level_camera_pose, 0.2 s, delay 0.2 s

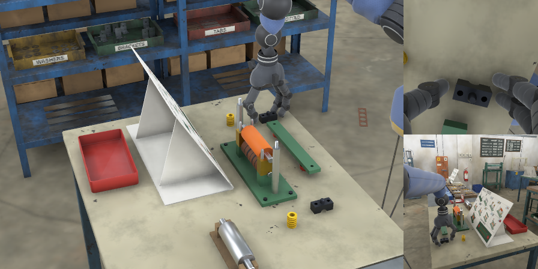R 169 1012 1702, 0 100 0, 85 0 52, 65, tips 0 -43 176, 15 41 178, -15 49 178. Base. Camera 1034, -2 54 84, 100 3 0
R542753675500600500585500552065t500500500i500500500m500500500 B500500500

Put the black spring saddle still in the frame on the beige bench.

R542750675499600500585501552061t500502500i500499500m500495500
